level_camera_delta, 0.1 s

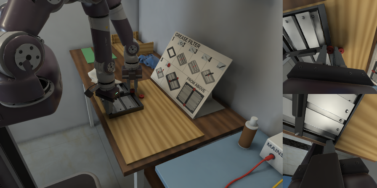R -140 568 708, -1 100 0, 85 0 -53, 0. L -43 556 861, 0 100 -1, 100 0 7, 23. Base. Camera 613, 0 56 83, 100 0 0

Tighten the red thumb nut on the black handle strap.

R500502500500500500500 L501499500501560499492 B500500500
